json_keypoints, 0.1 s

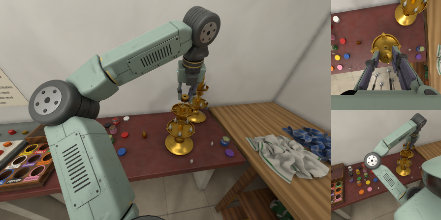R 597 -261 344, 32 -12 -94, -37 -93 0, 31. Base. Camera 238 -32 566, 76 -29 -58, -36 -93 0
{"arm": {"points": [558.9, -246.0, 457.0, 606.3, -237.3, 344.2, 587.5, -284.5, 344.1]}, "base": [0.0, 0.0, 0.000]}

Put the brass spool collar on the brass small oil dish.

{"arm": {"points": [562.5, -247.4, 458.0, 602.9, -240.3, 343.2, 587.1, -280.0, 343.1]}, "base": [-0.2, 0.1, 0.000]}
